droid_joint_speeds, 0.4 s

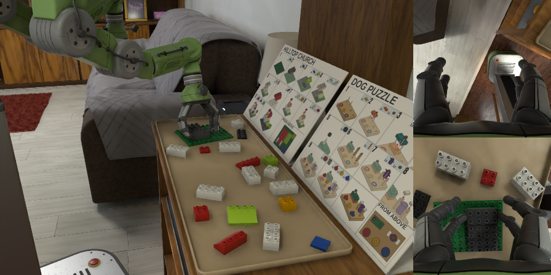R joints -23 -3 52 41 117 127 -15, 474 -115 42, -7 -37 -93, -99 16 1, 76, tips 19 -46 146, 18 46 146, -18 37 147, -18 -37 146. L joints 22 -39 86 68 64 -153 133, 392 321 190, 0 0 -100, 0 -100 0, 126, tips 18 74 147, 18 -74 147, -18 -74 147, -18 74 147. Torso joints 741. Base. Camera -147 -1058 523, 52 75 -41, 83 -56 0

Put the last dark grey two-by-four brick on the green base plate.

[0.00, 0.00, 0.00, 0.00, 0.00, 0.00, 0.00, 0.40, 0.000, 0.000, 0.000, 0.000, 0.000, 0.000, 0.000, 0.071, 0.005, 0.000, -0.069, 0.005, 0.00, 0.00, 0.00, 0.00, 0.00, 0.00, 0.00, 0.00, 0.000, 0.000, 0.000, 0.000, 0.000, 0.000, 0.000, 0.000, 0.000, 0.000, 0.000, 0.000, 0.000, 0.000, 0.000, 0.000]
